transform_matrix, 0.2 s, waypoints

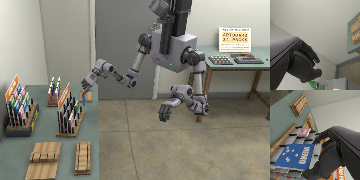R 595 -302 218, 46 -44 -77, 75 65 8, 47, tips 15 5 124, 24 89 126, 5 44 65, -12 41 58, -27 39 52. L 539 355 294, 55 22 -80, -83 24 -50, 14, tips 15 -32 124, 22 -62 125, 5 -61 125, -12 -62 122, -31 -63 110. Base. Camera 1601 1037 1189, -66 -57 -50, -68 73 6
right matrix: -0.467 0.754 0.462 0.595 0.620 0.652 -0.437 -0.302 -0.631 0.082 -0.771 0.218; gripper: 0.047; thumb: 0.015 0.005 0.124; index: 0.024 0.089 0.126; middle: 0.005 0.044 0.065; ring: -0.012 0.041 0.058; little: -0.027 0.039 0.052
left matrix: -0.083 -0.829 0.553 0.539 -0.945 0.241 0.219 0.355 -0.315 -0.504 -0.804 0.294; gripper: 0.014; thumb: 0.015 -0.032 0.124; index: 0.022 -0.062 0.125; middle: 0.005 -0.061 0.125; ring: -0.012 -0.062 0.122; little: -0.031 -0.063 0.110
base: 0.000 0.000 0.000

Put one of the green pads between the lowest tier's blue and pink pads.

right matrix: -0.466 0.756 0.460 0.638 0.619 0.650 -0.441 -0.266 -0.633 0.079 -0.770 0.220; gripper: 0.033; thumb: 0.015 0.013 0.124; index: 0.023 0.081 0.126; ring: -0.011 0.041 0.058
left matrix: -0.084 -0.830 0.552 0.539 -0.947 0.239 0.215 0.355 -0.310 -0.504 -0.806 0.294; gripper: 0.015; index: 0.022 -0.063 0.125; little: -0.031 -0.062 0.109
